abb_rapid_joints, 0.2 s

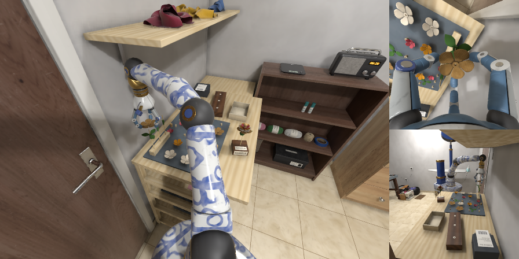R joints -142 -46 -120 58 -39 95 -15, 599 -102 1050, -1 -1 -100, 91 41 -1, 65, tips 0 -40 146, 36 20 147, -35 20 146. Torso joints 470. Base. Camera 6 98 1504, 60 -48 -65, -62 -78 0
MoveAbsJ [-142.4,-46.1,-119.8,57.7,-39.4,94.7,-14.6], vmax, fine, tool0;
g_MoveTo 64.9;
Set_thumb [0.0,-40.2,146.2];
Set_index [35.7,20.1,146.6];
Set_middle [-34.9,20.0,146.2];
Set_torso [469.9];
Set_base [0.0,0.0,0.0];

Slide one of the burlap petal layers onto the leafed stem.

MoveAbsJ [-139.8,-44.5,-118.4,62.5,-37.9,92.3,-13.1], vmax, fine, tool0;
g_MoveTo 62.5;
Set_thumb [0.0,-39.5,146.1];
Set_index [33.6,19.4,145.9];
Set_middle [-33.3,20.0,145.8];
Set_base [-0.1,-0.1,0.0];
